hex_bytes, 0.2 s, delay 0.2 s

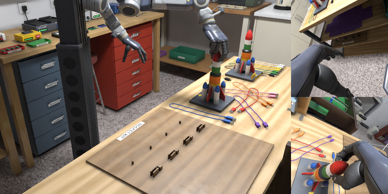R 299 414 1182, -1 100 0, 53 0 -85, 27, tips 13 26 124, 23 68 125, 5 69 125, -11 43 56, -22 42 51. L -73 572 1589, 0 100 0, -99 0 14, 96, tips 15 12 123, 21 -106 124, 4 -106 125, -13 -107 122, -28 -104 102. Base. Camera 1428, -1 45 89, 100 1 0

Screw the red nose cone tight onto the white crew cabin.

7F88048098007FDB3DDE1800800800800800800800800800800800800800800800800800800800800800000800800800800800800800800800800800800800800800800800800
